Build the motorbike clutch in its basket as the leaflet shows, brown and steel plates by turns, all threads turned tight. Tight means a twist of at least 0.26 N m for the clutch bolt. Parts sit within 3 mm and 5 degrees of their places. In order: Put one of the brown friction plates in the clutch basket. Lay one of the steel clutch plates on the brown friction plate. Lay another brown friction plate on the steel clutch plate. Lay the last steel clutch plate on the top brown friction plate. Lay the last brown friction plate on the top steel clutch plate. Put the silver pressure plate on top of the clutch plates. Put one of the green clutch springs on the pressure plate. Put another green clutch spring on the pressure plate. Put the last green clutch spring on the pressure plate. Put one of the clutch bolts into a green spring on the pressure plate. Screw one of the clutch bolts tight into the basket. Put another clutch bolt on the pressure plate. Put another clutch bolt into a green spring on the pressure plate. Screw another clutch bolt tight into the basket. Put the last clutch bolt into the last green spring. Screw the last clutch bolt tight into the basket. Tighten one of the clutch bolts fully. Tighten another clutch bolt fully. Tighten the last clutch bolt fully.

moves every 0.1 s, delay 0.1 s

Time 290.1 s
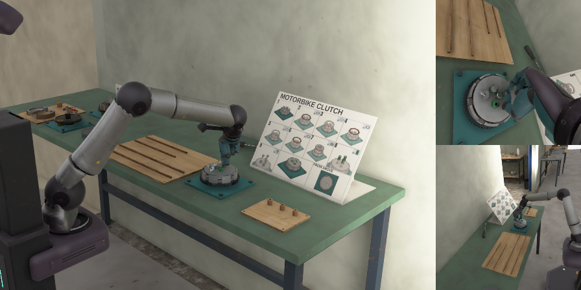C521 R506679677500600499497501600002t517535605i518559608m506544566r491540559l479540553e440599607

R499501496500566499500t501508497r499501499
R498502496500558499500
R498502497500553499500
R498502498501550499500r500501499
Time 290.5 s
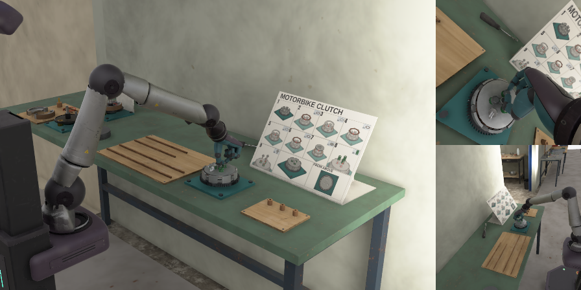C521 R506679677499600499567501575002t517535605i518560608m506544563r490541557l478541552e422590614

R498502498501548499500
R498502499500549499500
R498502499500553500500
R497501499500558500500
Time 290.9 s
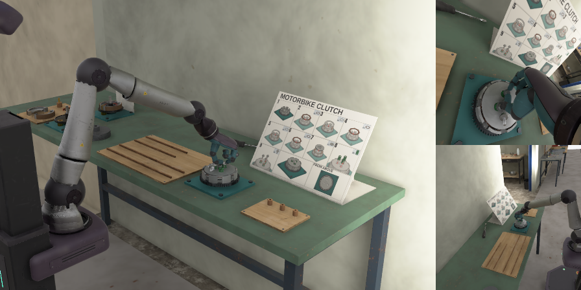C521 R506679676499600500596501529002t517535605i518560608m506545563r490542556l478541551e411589627

R497501500499564499500
R498501500499570498500
R498501501498574498500
R498501502499576498500
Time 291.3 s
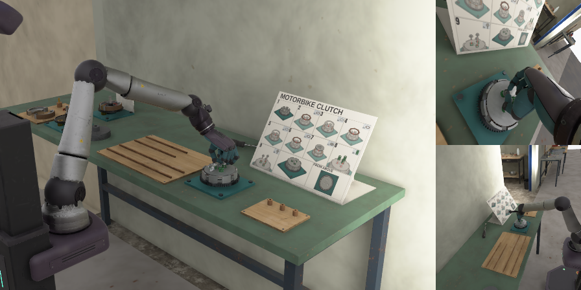C521 R505679676498600501593502463002t516535606i518559608m506545563r490542556l478541551e405595646

R498501502499576499500
R499501503500575500500
R499502502499559500500
R500502502499536501500
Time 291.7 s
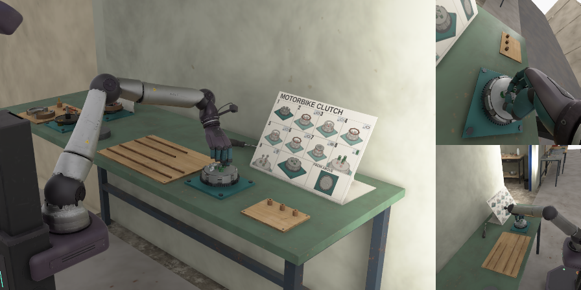C521 R505679676501600501535500406002t516535606i518559608m506545563r490542556l478541551e413611664

hold
hold
hold
hold
